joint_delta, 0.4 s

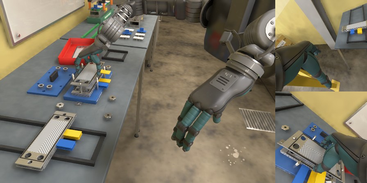R joints 75 69 -84 118 44 -88 91, 522 -360 78, -1 -3 -100, 76 -65 1, 71, tips 15 5 124, 24 91 125, 6 91 125, -10 43 56. L joints 59 57 -40 126 57 -98 52, 496 235 229, 0 0 -100, -100 0 0, 96, tips 15 12 123, 21 -106 124, 4 -106 125, -12 -107 122. Torso joints 262. Base. Camera 792 433 533, -46 -69 -56, -85 53 5

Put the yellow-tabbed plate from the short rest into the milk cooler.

R488497495494488511506485t501524498i499488500m500489499r500500500
